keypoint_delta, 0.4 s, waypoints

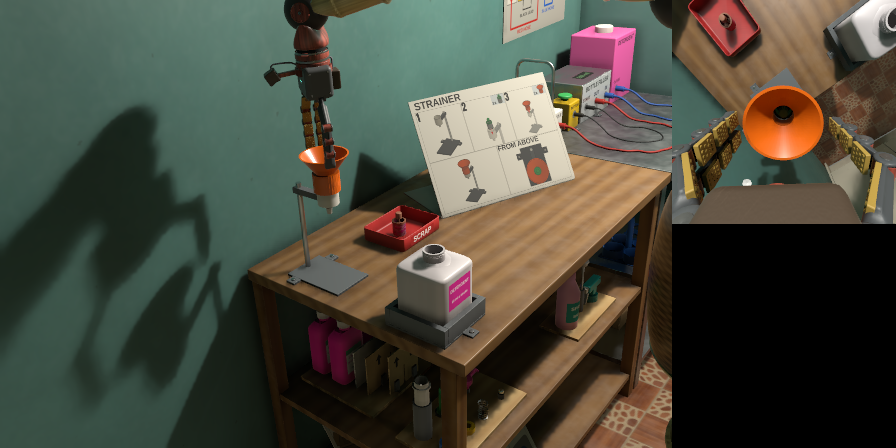R -66 468 1255, 1 100 0, 23 0 -97, 114. Base. Camera 761, -4 45 89, 100 9 0

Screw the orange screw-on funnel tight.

R510454499495499519502500483 B500500500
